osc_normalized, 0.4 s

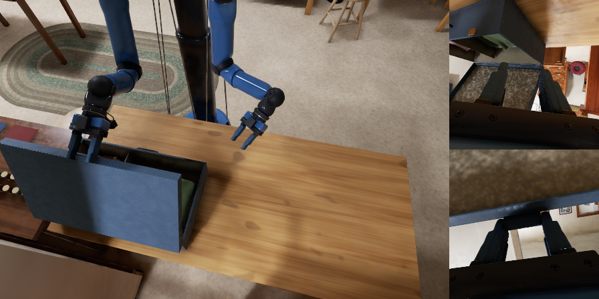R 705 -53 473, 95 6 -30, -6 100 0, 50. L 400 361 238, 68 -43 -59, 54 84 0, 47. Base. Camera 935 462 1170, -46 -14 -88, -27 96 -1

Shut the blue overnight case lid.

[-0.070, -0.005, -0.027, -0.001, -0.001, -0.016, 0.03, 0.000, 0.000, 0.000, 0.000, 0.000, 0.000, 0.01, 0.000, 0.000, 0.000]
